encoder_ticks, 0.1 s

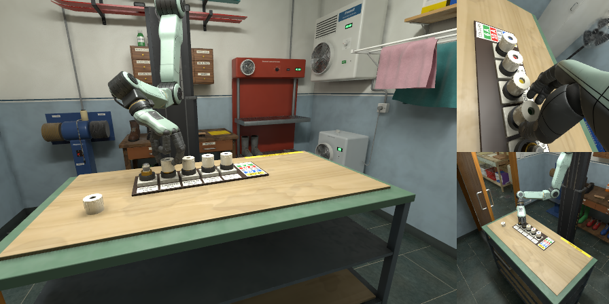R joints 27 8 93 36 -91 -73, 534 -95 92, 1 0 -100, 64 77 0, 47, tips 19 23 149, 31 89 150, 8 89 150, -13 48 80. Torso joints 835. Base. Camera 1236 -121 300, -91 31 -27, 32 95 -2
2360,2141,3106,2459,1012,1212,47,19,23,149,31,89,150,8,89,150,-13,48,80,835,0,0,2048

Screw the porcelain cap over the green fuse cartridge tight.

2358,2175,3063,2469,956,1129,47,19,23,149,31,90,150,8,90,150,-13,48,80,835,0,0,2048
